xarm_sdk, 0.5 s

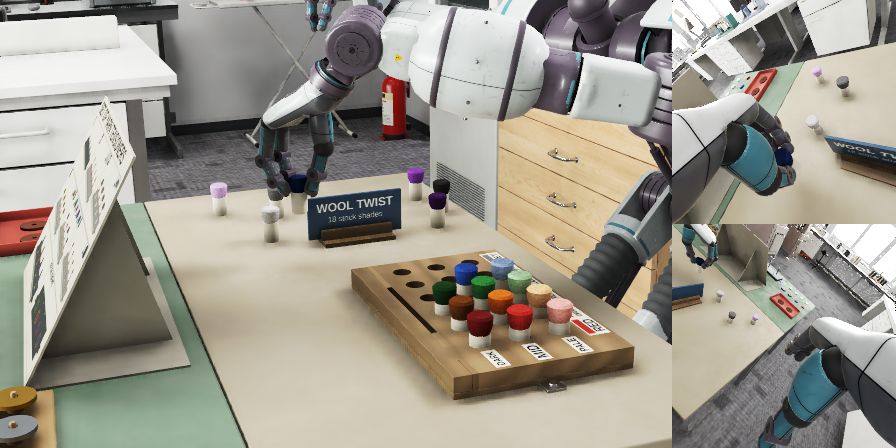R 470 -364 1157, 0 0 -100, 100 0 0, 119, tips 21 -14 152, 30 130 154, 6 130 155. L 873 78 976, 1 -1 -100, -48 88 -1, 17, tips 22 -38 153, 34 -75 154, 9 -75 154. Base. Camera 1621 1328 1366, -52 -80 -30, -83 55 -4
right.set_servo_cartesian([470.4, -363.8, 1156.8, 179.9, -0.1, 90.0])
right.set_gripper_position(850)
right.move_thumb(21.3, -13.6, 151.9)
right.move_index(29.9, 129.6, 153.6)
right.move_middle(5.8, 130.3, 154.5)
left.set_servo_cartesian([872.6, 78.4, 976.1, -179.3, 0.0, -151.3])
left.set_gripper_position(120)
left.move_thumb(21.7, -38.1, 153.0)
left.move_index(33.7, -75.2, 154.2)
left.move_middle(9.2, -75.4, 154.3)
base.move(0.0, 0.0, 0.0)

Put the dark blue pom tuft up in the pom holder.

right.set_servo_cartesian([470.2, -363.8, 1156.8, 180.0, 0.0, 90.0])
right.move_thumb(21.2, -13.5, 151.9)
right.move_index(30.0, 129.5, 153.6)
right.move_middle(5.7, 130.2, 154.5)
left.set_servo_cartesian([866.9, 207.0, 975.8, -179.7, -0.2, -151.4])
left.set_gripper_position(14)
left.move_thumb(22.5, -46.1, 151.2)
left.move_index(32.8, -70.2, 152.6)
left.move_middle(9.2, -71.1, 152.4)
